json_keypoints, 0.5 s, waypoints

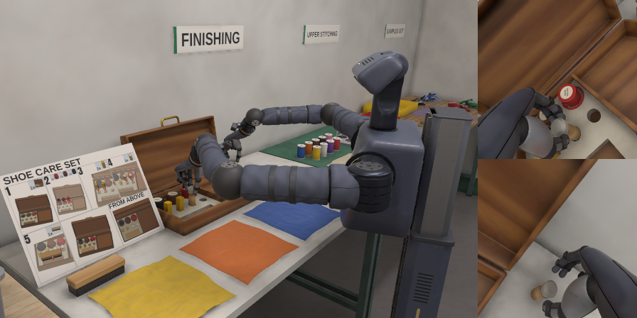R 629 -446 84, 0 0 -100, 91 -41 0, 46, tips 15 16 124, 24 78 126, 6 77 125, -10 40 66, -22 39 60. L 648 -62 86, 0 0 -100, -85 53 0, 20, tips 15 -27 124, 24 -63 126, 6 -63 125, -10 -43 56, -22 -42 51. Base. Camera 85 1201 680, 28 -90 -33, -95 -31 3
{"right": {"points": [629.4, -445.9, 203.7, 598.6, -432.7, 83.8, 659.3, -459.7, 83.7], "thumb": [14.8, 16.1, 124.4], "index": [23.7, 77.7, 125.7], "middle": [6.3, 77.4, 125.2], "ring": [-9.8, 40.3, 65.9], "little": [-21.5, 39.3, 59.7]}, "left": {"points": [647.2, -62.3, 206.5, 630.4, -51.4, 86.4, 664.6, -73.0, 86.5], "thumb": [15.1, -27.4, 124.3], "index": [23.8, -62.7, 125.6], "middle": [6.2, -62.9, 125.1], "ring": [-10.0, -43.2, 56.1], "little": [-21.8, -41.7, 51.1]}, "base": [0.0, 0.0, 0.000]}

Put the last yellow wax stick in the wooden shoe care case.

{"right": {"points": [629.7, -446.1, 193.0, 599.0, -433.0, 73.0, 659.6, -459.9, 72.9], "thumb": [14.9, 15.9, 124.4], "middle": [6.2, 77.3, 125.2], "ring": [-9.9, 40.3, 66.1], "little": [-21.4, 39.0, 59.3]}, "left": {"points": [647.3, -61.7, 197.7, 637.0, -54.9, 77.6, 658.3, -68.3, 77.7], "thumb": [16.5, -39.4, 121.3], "index": [22.3, -54.9, 123.4], "middle": [6.6, -58.5, 123.1], "ring": [-10.1, -43.4, 56.0], "little": [-21.4, -41.7, 51.1]}, "base": [-0.2, 0.0, 0.000]}
